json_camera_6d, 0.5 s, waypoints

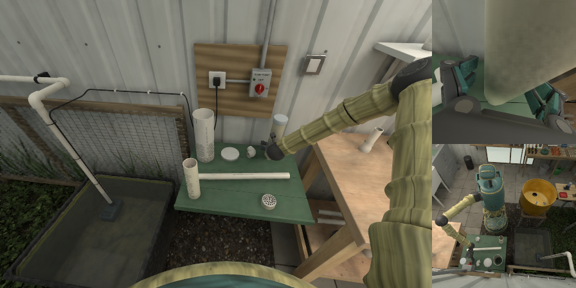R 333 16 1019, 24 -8 97, 96 19 -22, 100. Base. Head -9 41. Camera 1495, 0 -75 -66
{"arm": {"position": [0.333, 0.016, 1.019], "rotation": [0.168, -0.978, -0.122, 0.956, 0.192, -0.222], "gripper": 0.100}, "base": [0.000, 0.000, 0.000], "head": [-0.150, 0.721]}

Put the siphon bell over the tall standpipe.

{"arm": {"position": [0.333, 0.016, 1.019], "rotation": [0.167, -0.977, -0.131, 0.956, 0.193, -0.220], "gripper": 0.057}, "base": [0.000, 0.000, -0.001], "head": [-0.133, 0.723]}
